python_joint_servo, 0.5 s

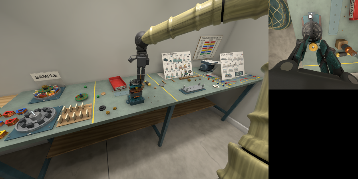R joints 156 30 30 104 141 71 143, 682 -222 205, 0 0 -100, 95 -31 0, 33. Torso joints 428. Base. Head -15 33. Camera 136 -25 477, 81 -22 -54, -27 -96 0
arm.servo_j([2.724, 0.525, 0.516, 1.820, 2.459, 1.243, 2.490])
arm.gripper.move(0.033)
torso.move(0.428)
base.move(0.000, 0.000, 0.000)
head.move(-0.270, 0.575)

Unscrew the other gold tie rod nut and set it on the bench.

arm.servo_j([2.640, 0.624, 0.668, 1.818, 2.338, 1.336, 1.877])
arm.gripper.move(0.000)
head.move(-0.272, 0.575)
